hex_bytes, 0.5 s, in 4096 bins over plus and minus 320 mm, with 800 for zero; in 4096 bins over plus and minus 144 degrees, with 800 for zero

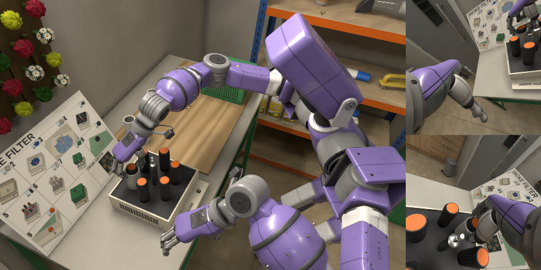R -192 741 559, 0 100 0, -81 0 -58, 39, tips 15 19 124, 23 73 125, 6 73 126, -10 43 56. L -3 679 314, 0 100 0, 99 0 12, 96, tips 15 12 123, 21 -106 124, 4 -106 125, -13 -107 122. Base. Camera 882, 3 72 70, 100 -4 0

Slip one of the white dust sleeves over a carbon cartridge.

7FA7F97D97FD8007D98C67FD77E81A80784880F800848810800800800800800800800800800000800800800800800800800800800800800800800800800
